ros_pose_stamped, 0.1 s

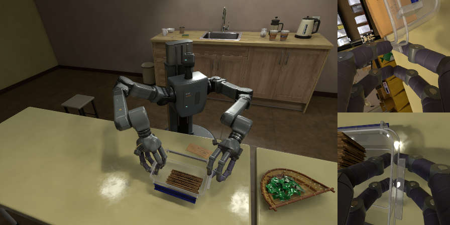R 688 -484 88, 33 10 -94, -66 -69 -30, 0, tips 22 -9 175, 22 8 175, -22 8 175, -22 -9 175. L 849 -272 116, 42 -79 -44, -2 48 -88, 7, tips 22 15 175, 22 -11 174, -22 -7 175, -22 7 175. Camera 1279 -617 799, -78 28 -55, 37 93 -5
right_pose: {position: {x: 0.6877, y: -0.4836, z: 0.0876}, orientation: {x: -0.910, y: 0.377, z: -0.133, w: 0.112}}
right_gripper: {position: 0.0000}
right_thumb: {thumb_x: 0.0221, thumb_y: -0.0086, thumb_z: 0.1755}
right_index: {index_x: 0.0221, index_y: 0.0084, index_z: 0.1749}
right_middle: {middle_x: -0.0221, middle_y: 0.0083, middle_z: 0.1754}
right_ring: {ring_x: -0.0221, ring_y: -0.0088, ring_z: 0.1755}
left_pose: {position: {x: 0.8486, y: -0.2718, z: 0.1164}, orientation: {x: -0.118, y: 0.841, z: -0.495, w: 0.182}}
left_gripper: {position: 0.0068}
left_thumb: {thumb_x: 0.0222, thumb_y: 0.0149, thumb_z: 0.1751}
left_index: {index_x: 0.0221, index_y: -0.0111, index_z: 0.1739}
left_middle: {middle_x: -0.0221, middle_y: -0.0069, middle_z: 0.1747}
left_ring: {ring_x: -0.0221, ring_y: 0.0072, ring_z: 0.1746}

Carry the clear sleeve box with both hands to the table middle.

right_pose: {position: {x: 0.6588, y: -0.5165, z: 0.0897}, orientation: {x: -0.915, y: 0.366, z: -0.127, w: 0.115}}
right_thumb: {thumb_x: 0.0221, thumb_y: 0.0022, thumb_z: 0.1704}
right_index: {index_x: 0.0221, index_y: -0.0061, index_z: 0.1684}
right_middle: {middle_x: -0.0221, middle_y: -0.0057, middle_z: 0.1690}
right_ring: {ring_x: -0.0221, ring_y: 0.0071, ring_z: 0.1682}
left_pose: {position: {x: 0.8150, y: -0.3032, z: 0.1192}, orientation: {x: -0.108, y: 0.842, z: -0.501, w: 0.165}}
left_gripper: {position: 0.0000}
left_thumb: {thumb_x: 0.0222, thumb_y: 0.0059, thumb_z: 0.1713}
left_index: {index_x: 0.0221, index_y: -0.0019, index_z: 0.1702}
left_middle: {middle_x: -0.0221, middle_y: 0.0069, middle_z: 0.1687}
left_ring: {ring_x: -0.0221, ring_y: -0.0067, ring_z: 0.1687}
